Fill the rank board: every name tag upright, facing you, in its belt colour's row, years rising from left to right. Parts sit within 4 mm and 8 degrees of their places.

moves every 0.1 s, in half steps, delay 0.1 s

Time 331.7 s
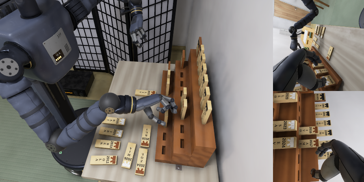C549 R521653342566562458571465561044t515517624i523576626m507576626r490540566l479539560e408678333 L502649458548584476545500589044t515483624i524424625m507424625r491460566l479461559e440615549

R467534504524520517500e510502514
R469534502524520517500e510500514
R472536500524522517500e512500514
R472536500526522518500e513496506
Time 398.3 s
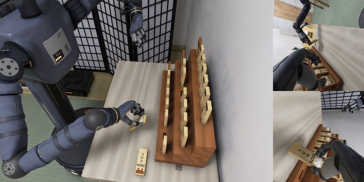C549 R499670352579560490513499599030t515524624i523569625m506569625r490542556l478542551e388663304 L502649458548584476545500589044t515483624i524424625m507424625r491460566l479461559e440616549

R542486473495500463500
R544488476493500463500
R544492476493500461500
R545496478495500461500
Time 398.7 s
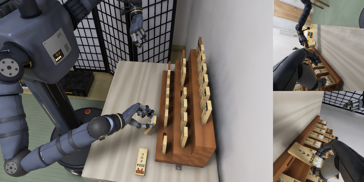C549 R512665346594531488513500599030t515524624i523569625m506569625r490543556l478542551e387666306 L502649458548584476545500589044t515483624i524424625m507424625r491460566l479461559e440616549

R543500482495500463500
R536506485493500465500
R524510487494500471500
R513510492496500481500
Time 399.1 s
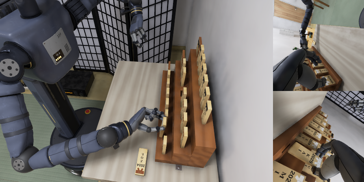C549 R519665343599510487513500599030t515524624i523569625m506569625r490543556l478542551e390671312 L502649458548584476545500589044t515483624i524424625m507424625r491460566l479461559e440616549

R505504497497500490500
R498502498t502530490m500485495
hold
hold
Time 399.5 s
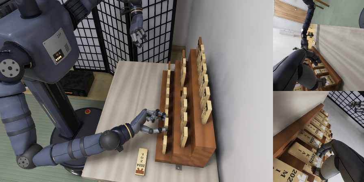C549 R520665343599506487513500599030t515524624i523569625m507569625r490543556l478542551e390672314 L502649458548584476545500589044t515483624i524424625m507424625r491460566l479461559e440616549

hold
R498506498
R498510498498502500500
R496512497
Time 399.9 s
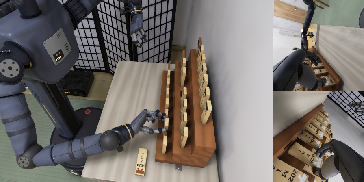C549 R520667343599506486514502599030t515524624i524569625m507569626r490543556l478542551e390673314 L502649458548584476545500589044t515483624i524424625m507424625r491460566l479461559e440616549

R496512497
R496514497
R496514497
R498514498
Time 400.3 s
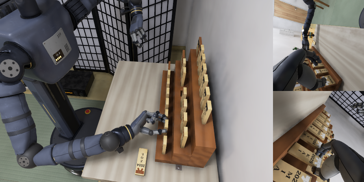C549 R520669343599506486514501599030t515524624i524569625m507569626r490543556l478542551e389674316 L502649458548584476545500589044t515483624i524424625m507424625r491460566l479461559e440616549

R498514498
R496514497
R496514497
R496512497
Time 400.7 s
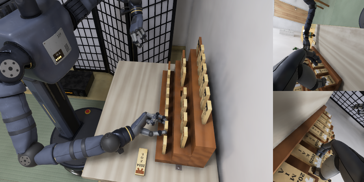C549 R520671343599506486514501599030t515524624i523569625m507569626r490543556l478542551e389675317 L502649458548584476545500589044t515483624i524424625m507424625r491460566l479461559e440616549

R496512497
R498510498
hold
R496504497
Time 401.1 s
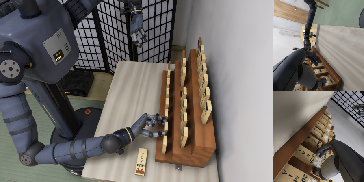C549 R520673343599505486514501599030t515524624i523569625m507569626r490543556l478542551e389676318 L502649458548584476545500589044t515483624i524424625m507424625r491460566l479461559e440616549

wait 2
Rt501515496i499492498m499492497
R498502498t499500500i500499500m500499500
Rt500499500i500501500m500501500
Rt500498500i500503500m501503500
R494502499t500497500i500504500m500504500
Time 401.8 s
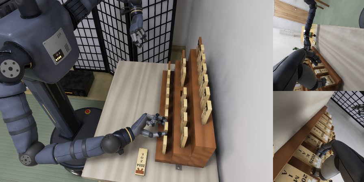C549 R520673343599506486514501599034t515521624i523570626m506570626r490543556l478542551e389675318 L502649458548584476545500589044t515483624i524424625m507424625r491460566l479461559e440616549

R492500499t500494500i500507500m500506500r500499502l500499501
R492500499t500496500i500504500r500497503l500500503
R490500501504502501500r500498506l500499504
R482500500509508505500r500499504l501497504
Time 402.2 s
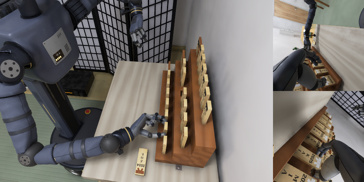C549 R519673343599506486514501599044t515517624i523576625m507577626r490540559l478541554e388675317 L502649458548584476545500589044t515483624i524424625m507424625r491460566l479461559e440616549

R476500499515514510500r500500503l501498505
R470498496520518513500t500501500r500500502e491494491
R469498492524520515500r500500502e491522525
R469500488526522518500r500500502l500500502e492544557
